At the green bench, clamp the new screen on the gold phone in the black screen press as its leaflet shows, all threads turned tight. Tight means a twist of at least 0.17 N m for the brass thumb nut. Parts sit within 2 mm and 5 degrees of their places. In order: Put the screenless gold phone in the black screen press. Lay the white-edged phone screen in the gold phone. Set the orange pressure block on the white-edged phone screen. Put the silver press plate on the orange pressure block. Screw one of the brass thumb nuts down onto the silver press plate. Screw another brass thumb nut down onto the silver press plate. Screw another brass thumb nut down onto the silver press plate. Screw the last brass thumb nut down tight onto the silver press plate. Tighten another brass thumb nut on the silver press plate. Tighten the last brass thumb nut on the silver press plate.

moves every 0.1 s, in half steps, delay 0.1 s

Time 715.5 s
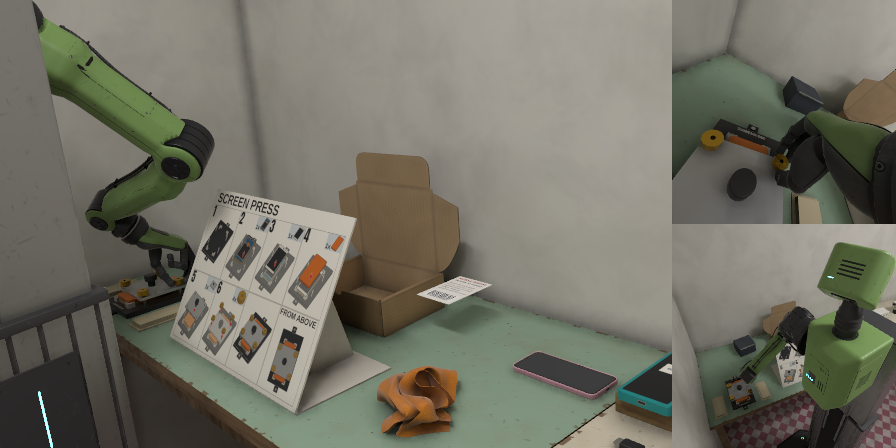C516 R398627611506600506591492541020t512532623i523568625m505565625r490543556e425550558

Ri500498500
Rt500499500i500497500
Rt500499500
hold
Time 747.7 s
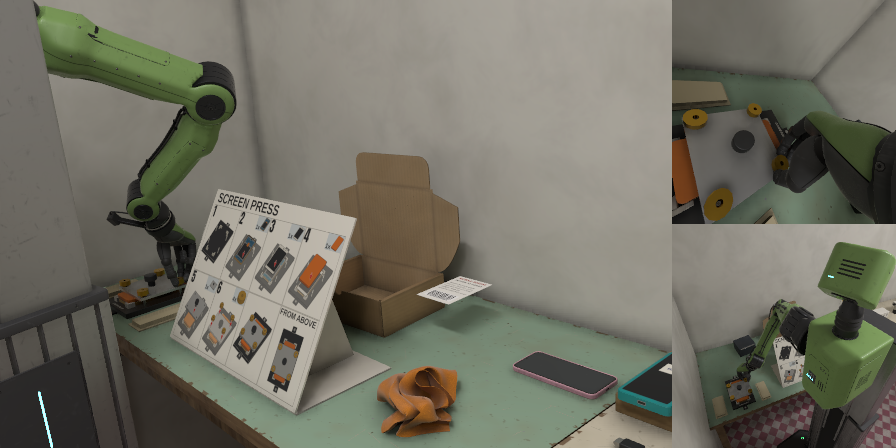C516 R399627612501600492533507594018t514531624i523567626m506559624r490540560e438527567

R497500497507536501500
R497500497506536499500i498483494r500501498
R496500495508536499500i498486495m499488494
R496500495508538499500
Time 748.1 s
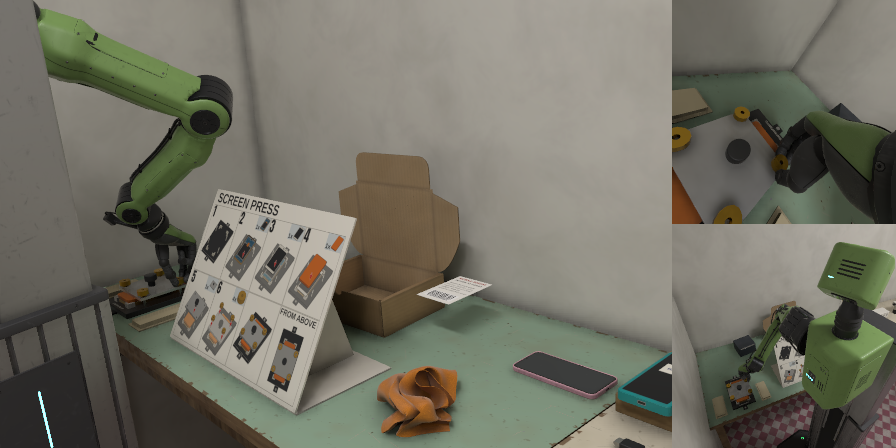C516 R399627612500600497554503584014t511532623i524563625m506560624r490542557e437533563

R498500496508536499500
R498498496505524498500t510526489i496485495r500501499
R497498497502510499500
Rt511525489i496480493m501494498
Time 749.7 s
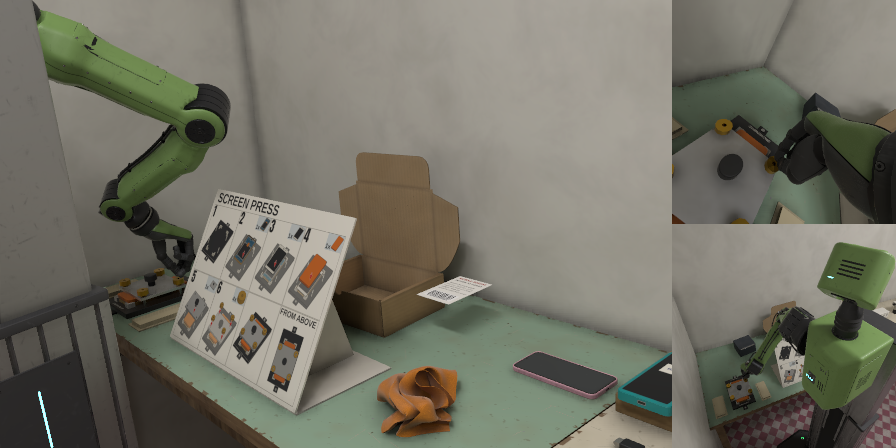C516 R399623610501600503572497570000t517547621i524556625m505549623r490541561e435536562

Rt498498502i500496500
Ri500495500
R500506500t499503499i499499499m500498499r500500499
R499522503496500502500t499504499i499499499r500500497
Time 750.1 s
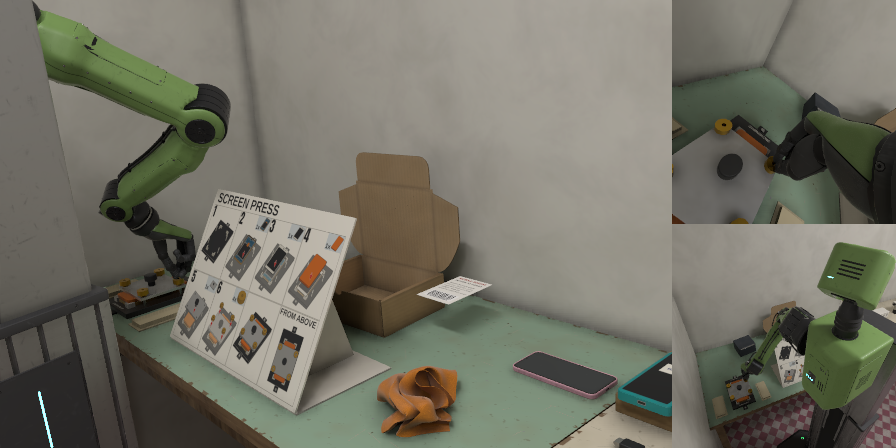C516 R399623610501600503572497569000t516543624i524553626m506551625r490540566e435536562

R499526503i499499499m500498499
R503500501500500500500r500500497
Rr500501498
Rr500501498
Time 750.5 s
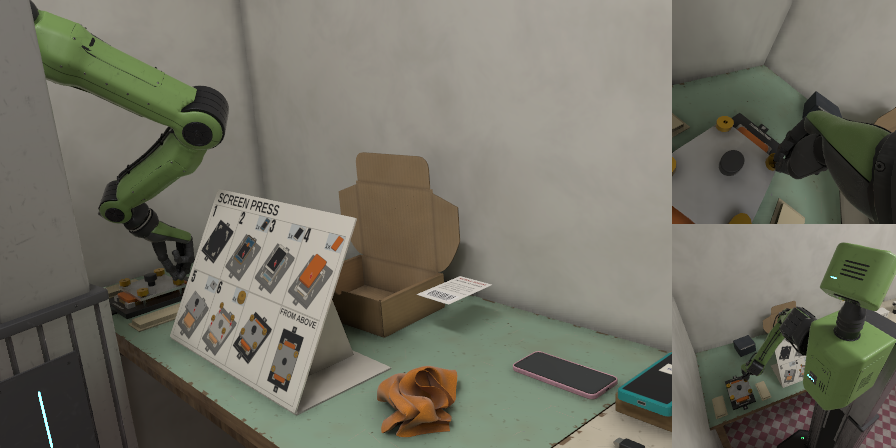C516 R399624610501600503572497570000t516544624i524554625m506551625r490540563e435537561

hold
R499500498r500500499
R500502500t500508496i499495498m499495498
R501514502498500501500t500502498i500498499m499498499r500501497
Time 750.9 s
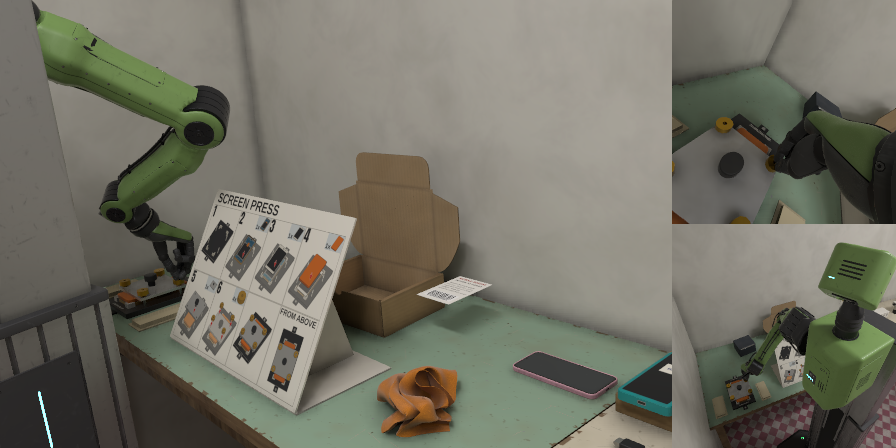C516 R399624610501600503572497570000t516544624i524554625m506551625r490541561e435536561

R502522504496502502500t500507497i499496499m499496499r500500499
R502510504500502500500t502518492i498491496m499491495
R502496504500500500500t504528485i496485493m499486491r500500499
R502494504t503528485m500486491r500501498
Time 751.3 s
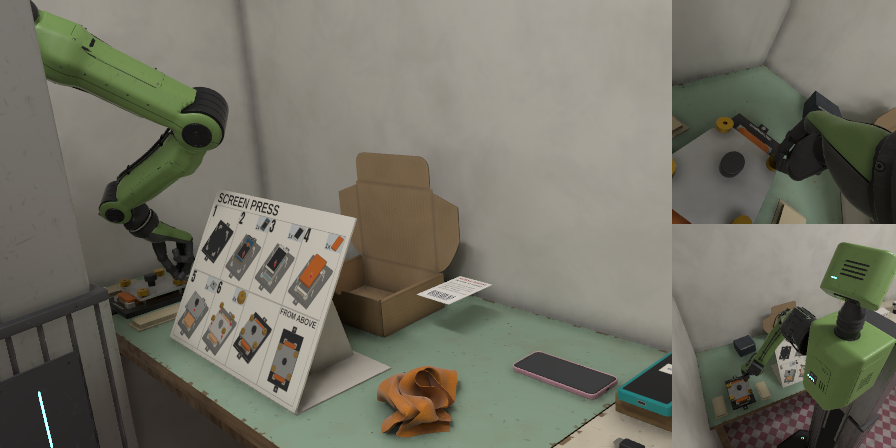C516 R399624610501600503572497569000t516548622i523554625m505547623r490541559e435537561

R500494500499500498500t503525486m500489493r500501498
Rr500501498
R498496496500500500500m499490494
Ri499483493
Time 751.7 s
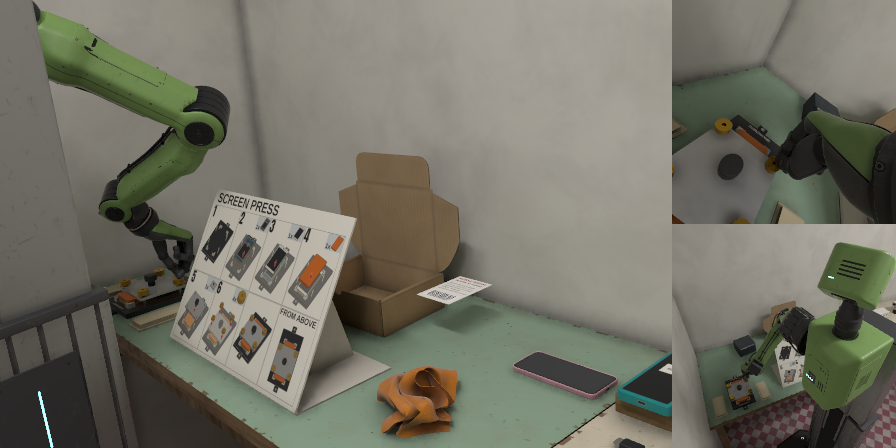C516 R399623610502600503572496569000t516549622i521555625m505546623r490543557e435537561

Rr500500499
Rt501518491i498488495m499493496r500501498
Rt499509496i496495498m499497499
Rt498500499i497500500m499501501r500501498
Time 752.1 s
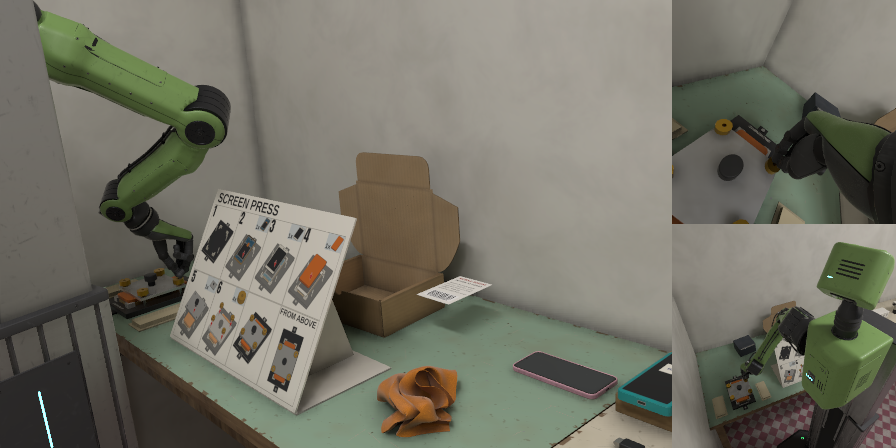C516 R399623610502600503572497569000t517549622i526552625m506546623r490543555e435536561

R498498501t498496500i499500500m499503501r499500500
Rt498497500m499503501r500499502
Rr500498504
R500500500r500498504
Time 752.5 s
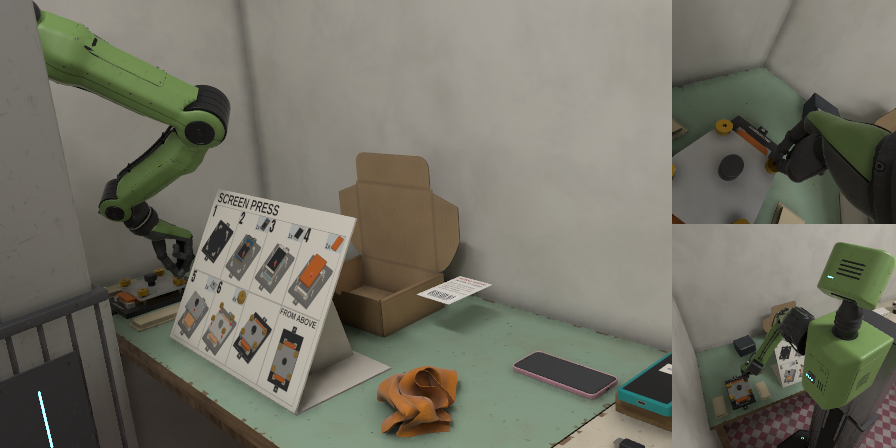C516 R399623611502600503572497569000t516547622i525554625m505548624r490543556e435536561

Rr500499503
Rt499496501i500501500m499504502r500500502
Rt498488502i501506501m500511503r500499504
Rt498479502i501512501m500519503r500499505
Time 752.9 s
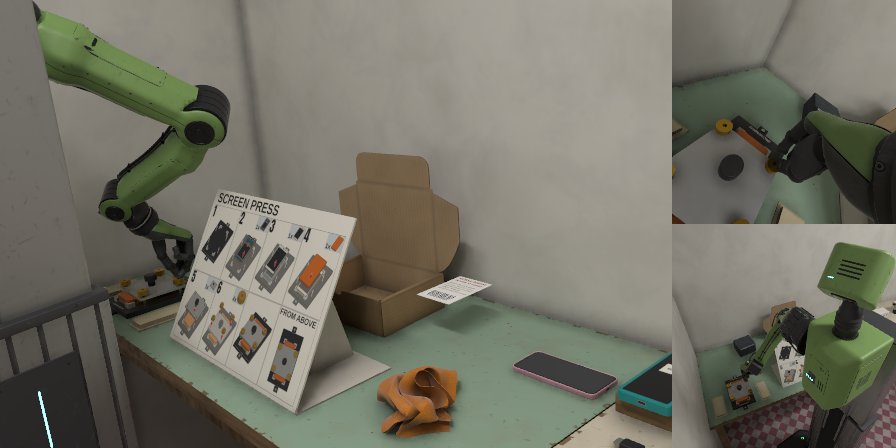C516 R399623610502600503572497569000t516546622i525555626m504549624r490542560e435536561

Rt499480501i500514500m501518501r500499505
Ri499509499r500500504
Rm501505499r500500502
Ri499501500
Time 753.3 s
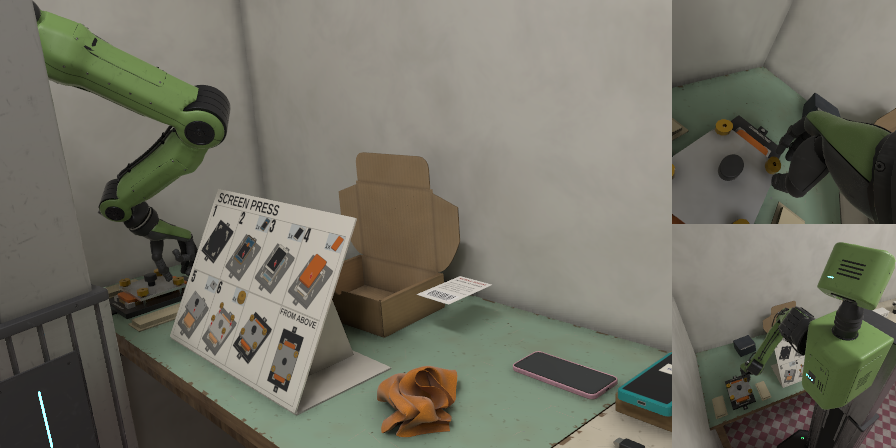C516 R399623610502600503572497569030t514524624i525569625m505569626r490540566e435536561

hold
Rt500500501
Rt500501501m501499500
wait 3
R496502506500500500500
R493506510
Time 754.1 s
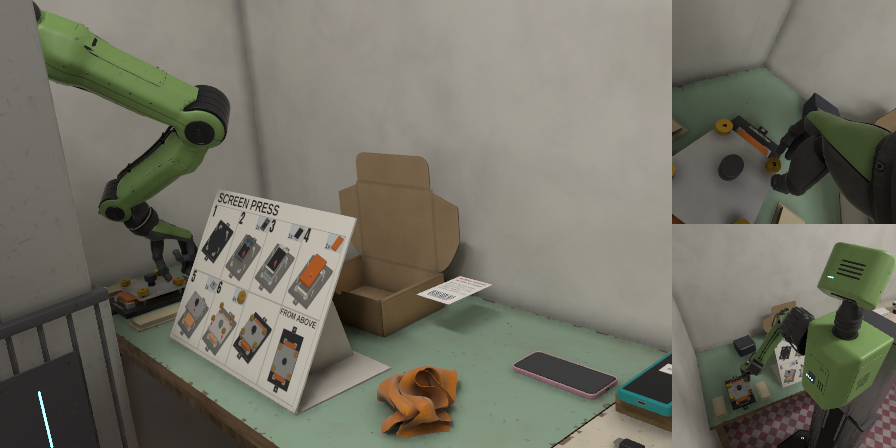C516 R399623611502600503572497569031t515524624i524570626m507569626r490540566e435536561

R493512510498500501500
R497518503
R500518500496500502500
R500514500
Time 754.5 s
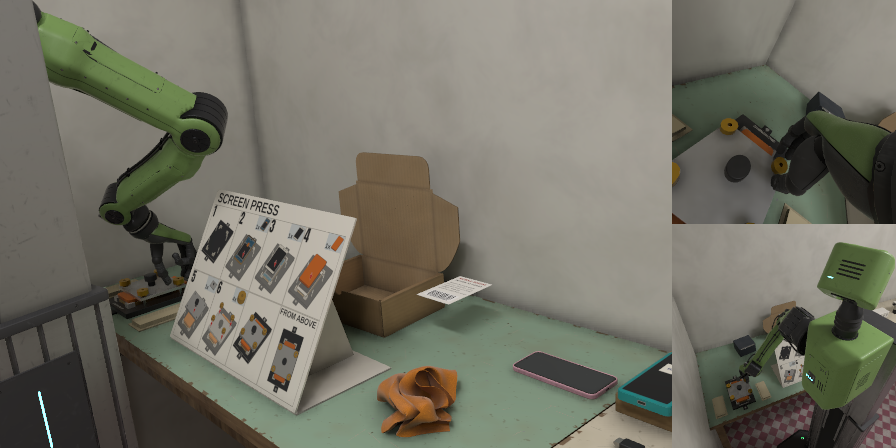C516 R398626612501600502572498569031t515524624i524570626m507569626r490540566e433540560

hold
R500502500
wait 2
Rt500505500i500494500m500494500
hold
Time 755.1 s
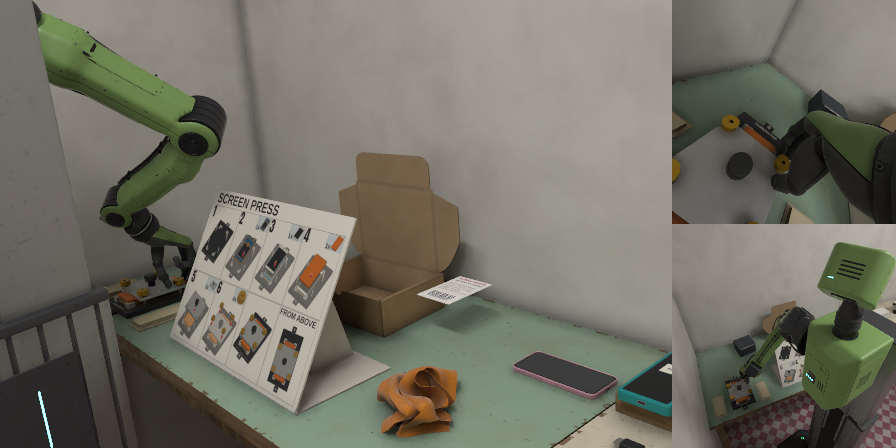C516 R398627612501600501572499569030t515525624i524570626m507569626r490540566e433541560

Rt500505500i499494500m500495500
Rt500502499i499497499m500497499
Rt501509497i499494498m499494497r500500498
Rt502516495i499491497m499491496r500500497
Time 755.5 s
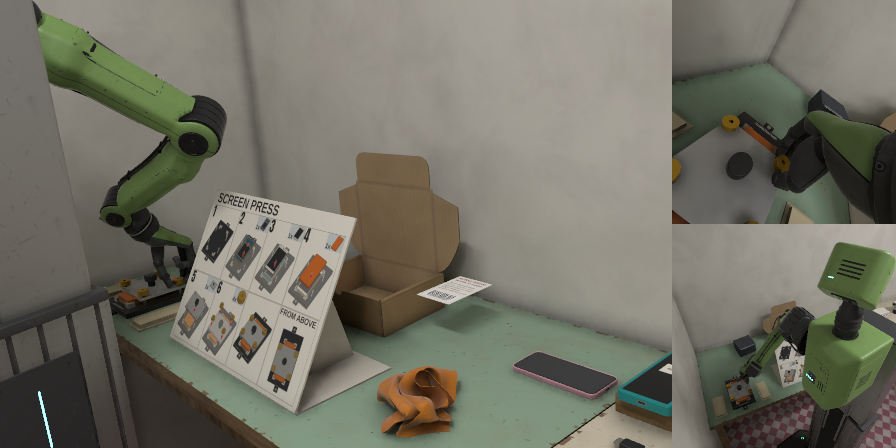C516 R398627612501600501572499569023t515528624i524565626m507566626r490540566e433540560

Rt502520493i498489496m499489495r500500497
Rt502521492i498489496m500488495r500500497
Rt502521493i498489497r500500497
Rr500500497
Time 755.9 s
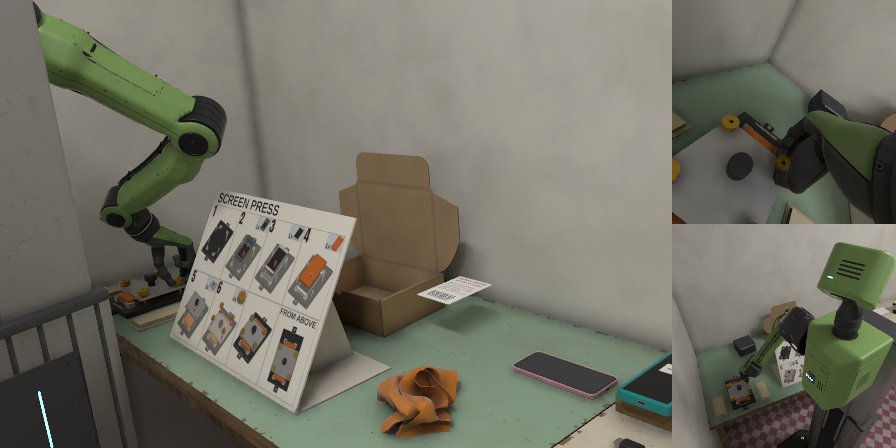C516 R398628612501600501572499569017t515531623i524563625m506564625r490541562e433541560

Rt502517494i498491497m499490496r500501497
Rt502512497i499494498m499493498r500501497
Rt502510497m500494498r500501497
Rt501505499i500497499m500497499r500500499
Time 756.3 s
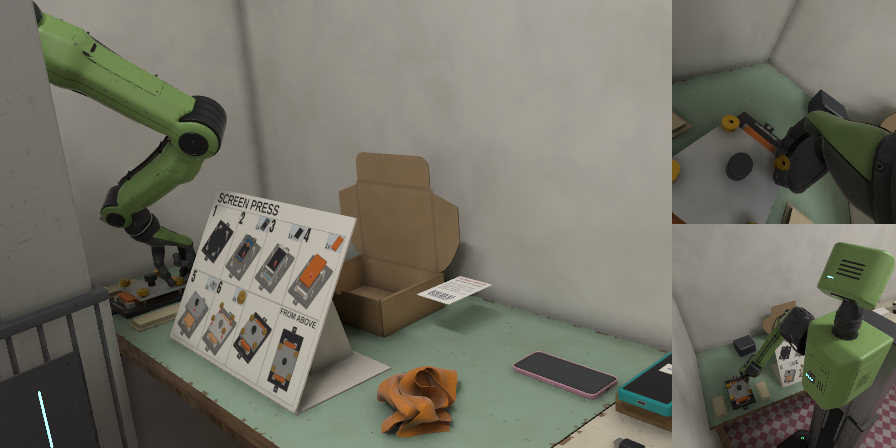C516 R398627612501600501572499569018t515531623i524563625m506564625r490541558e433541560

Rt500501500i499500500m500500499r500499502
Rt500499500i500501500m500501500
Rt500498500i500502500m500502500
Rt500497500i500503500m500503500
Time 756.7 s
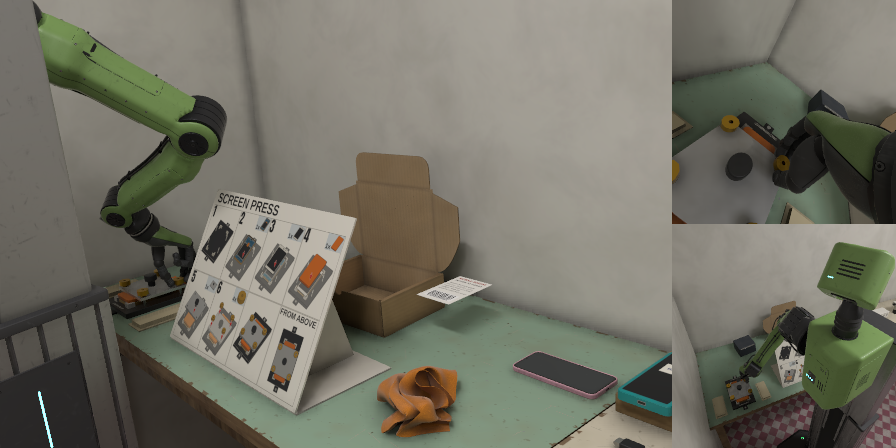C516 R398627612501600501572499569022t515529624i524565625m506566625r490541559e433540560

hold
Rm500501500
hold
R501500502496480502500i500501500r500500502
R500500504490444502500
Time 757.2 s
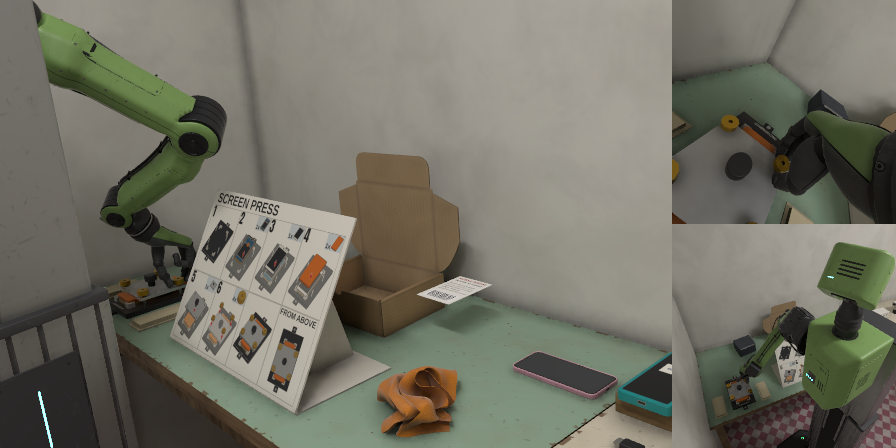C516 R398627612501600501572499569026t515527624i524567625m506568625r490541559e433540560

R499500503488436503500t500503501i500495500m500495500r500500506
R500500500493462503500
R499500498t500504500i500494500m500495500
Rt500501500i500499500m500495500
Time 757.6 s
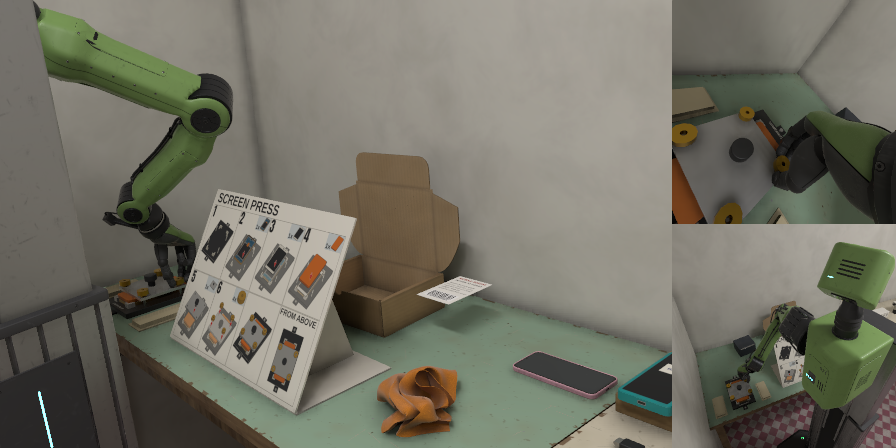C516 R398627612500600495545505589022t515528625i524566626m506564625r490540565e437531564

R497500499500500500500t500506498i499495498m500498499
R497500499t501517495i498489497m500493497r500500498
Rt503527490i498484495m500488494r500500497
Rt503530488i498482494m499487494r500500497
Rm499487494r500500497
